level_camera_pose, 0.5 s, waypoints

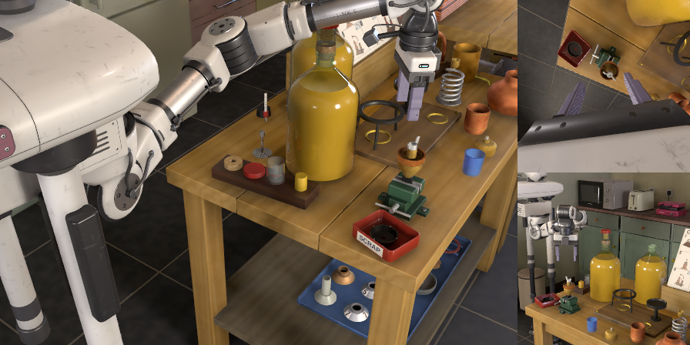R 285 544 1034, -1 100 0, -5 0 100, 70. Base. Camera 802, -1 56 83, 100 1 0
R571636508499600500495500600070 B500500500

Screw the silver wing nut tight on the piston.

done
